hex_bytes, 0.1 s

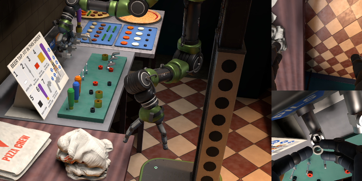R -319 862 1929, -1 100 -3, 47 3 88, 11, tips 0 -15 129, 12 13 130, -12 13 130. L 89 891 1180, -12 98 -15, 99 10 -13, 126, tips 0 75 145, 12 -74 147, -12 -74 147. Base. Camera 994, 3 50 87, 100 -6 0

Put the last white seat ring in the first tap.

800800800800800800EA6800800800800800800800800800800800800800800800000800800800800800800800800800800800800
